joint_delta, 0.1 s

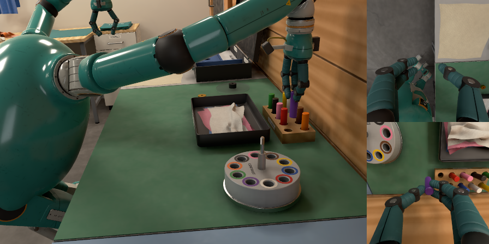R joints 103 109 -56 54 95 -110 -78, 415 -682 151, 0 1 -100, 60 80 1, 7, tips 0 -13 145, 12 11 146, -12 12 146. L joints 145 85 -70 108 -58 112 17, 426 245 232, 1 0 -100, 71 -71 0, 42, tips 0 30 146, 12 -29 147, -12 -29 146. Torso joints 297. Base. Camera -277 -1098 433, 58 71 -40, 75 -65 -7

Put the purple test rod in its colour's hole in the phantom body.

R480544490499525505430493t500511495i500492497m500490496 L500500500500500500500501t500500500i500500500 B500500500
